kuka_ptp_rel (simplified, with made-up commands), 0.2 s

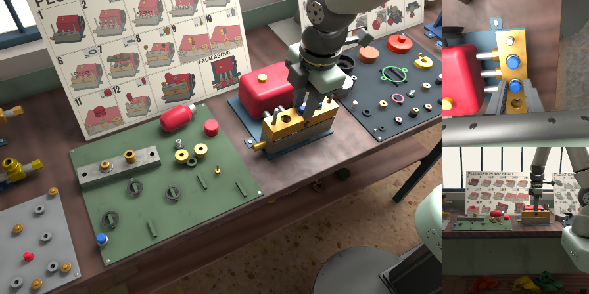R joints 35 21 -34 126 19 38 -81, 212 -355 95, 0 0 -100, 0 100 0, 25. Torso joints 532. Camera 587 5 621, -28 -53 -80, -89 45 1

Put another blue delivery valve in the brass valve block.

PTP_REL {A1 -0.12, A2 -0.19, A3 -0.12, A4 -0.03, A5 -0.19, A6 0.18, A7 0.16}
GRIP(30.9)
